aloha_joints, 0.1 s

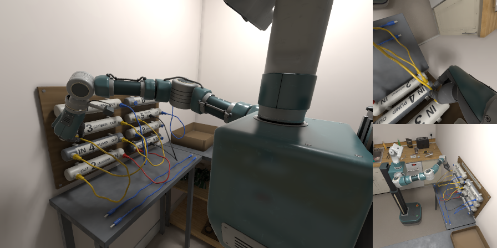R joints 103 4 -95 64 84 -72 -59, 674 88 272, 65 -41 -64, -12 78 -62, 0, tips 16 38 125, 17 51 126, 6 45 63, -10 42 56, -22 41 51. Torso joints 693. Base. Camera 7 312 505, 58 -77 -27, -79 -61 5
[1.802, 0.070, -1.654, 1.110, 1.470, -1.262, -1.021, 0.00, 0.016, 0.038, 0.125, 0.017, 0.051, 0.126, 0.006, 0.045, 0.063, -0.010, 0.042, 0.056, -0.022, 0.041, 0.051, 0.693, 0.000, 0.000, 0.000]

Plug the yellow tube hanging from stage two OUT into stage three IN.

[1.792, 0.053, -1.652, 1.065, 1.467, -1.250, -1.050, 0.01, 0.019, 0.069, 0.112, 0.022, 0.024, 0.111, 0.006, 0.045, 0.063, -0.011, 0.043, 0.056, -0.021, 0.041, 0.051, 0.693, 0.000, 0.000, 0.000]
